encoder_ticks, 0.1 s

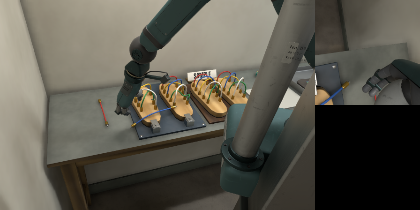R joints -80 35 108 20 -78, 175 506 104, 60 2 -80, -71 47 -52, 47, tips 15 16 125, 21 77 125, 4 80 125. Torso joints 683. Base. Camera -436 279 612, 77 18 -61, 27 -96 6
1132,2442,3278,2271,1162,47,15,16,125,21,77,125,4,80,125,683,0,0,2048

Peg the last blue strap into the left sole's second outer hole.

1138,2436,3300,2223,1258,29,15,25,125,21,66,125,4,68,125,683,0,0,2048
